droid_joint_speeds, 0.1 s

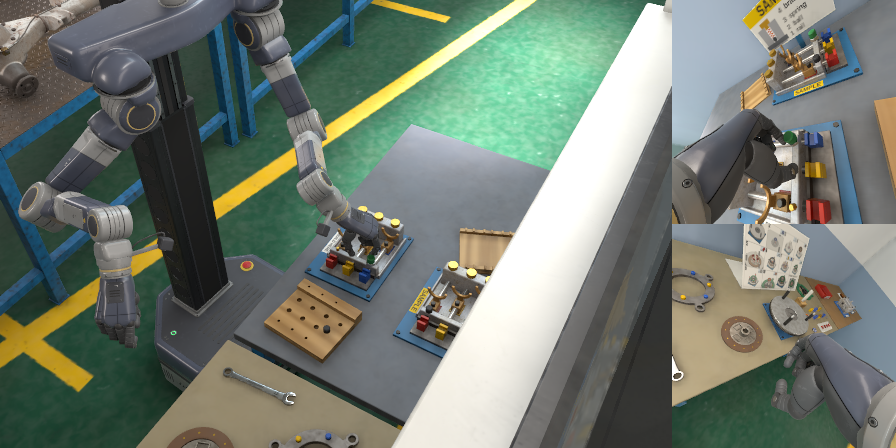R joints 107 53 -78 111 34 -83 39, 353 -516 225, 1 0 -100, 67 -75 1, 10, tips 18 29 106, 18 65 108, 6 43 74, -10 40 66, -21 39 59. L joints -4 29 -44 75 -16 -89 75, 517 50 70, -1 2 -100, -86 -52 0, 21, tips 15 -21 124, 14 -69 125, 6 -43 74, -10 -40 66, -22 -39 59. Torso joints 620. Base. Camera 1177 -916 1358, -43 56 -71, 80 60 -2

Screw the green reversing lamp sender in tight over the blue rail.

[0.02, 0.00, -0.01, 0.06, -0.01, -0.03, 0.02, 0.89, 0.000, 0.000, 0.000, 0.000, 0.000, 0.000, 0.000, 0.000, 0.000, 0.000, 0.000, 0.000, 0.000, 0.000, 0.000, -0.06, -0.04, 0.07, 0.05, -0.03, -0.23, 0.22, 0.89, 0.000, 0.000, 0.000, 0.000, 0.000, 0.000, 0.000, 0.000, 0.000, 0.000, 0.000, 0.000, 0.000, 0.000, 0.000, 0.000, 0.003, -0.003, -0.01]
